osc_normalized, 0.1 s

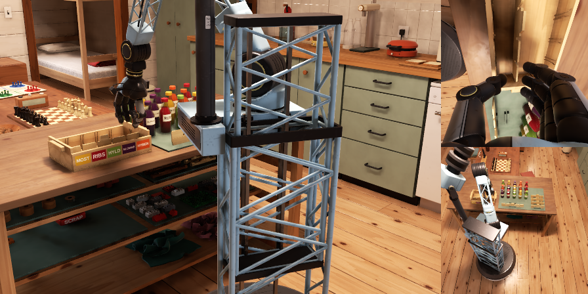R 529 337 934, 20 8 -98, 89 40 21, 29, tips 0 -27 176, 30 25 178, 0 25 178, -30 25 178. Base. Camera -1354 562 1464, 90 -28 -33, -30 -96 0

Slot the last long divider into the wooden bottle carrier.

[0.034, -0.138, 0.001, 0.000, 0.000, 0.000, 0.61, 0.000, 0.000, 0.000, 0.000, 0.000, 0.000, 0.000, 0.000, 0.000, 0.000, 0.000, 0.000, 0.000, 0.000, 0.000]
